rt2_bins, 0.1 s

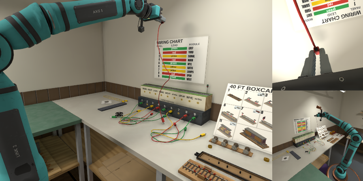R 591 -377 606, 83 -53 -15, 54 84 0, 11. Camera -335 -447 417, 95 22 -21, 22 -97 0

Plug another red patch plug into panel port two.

0 118 138 113 131 134 128 255
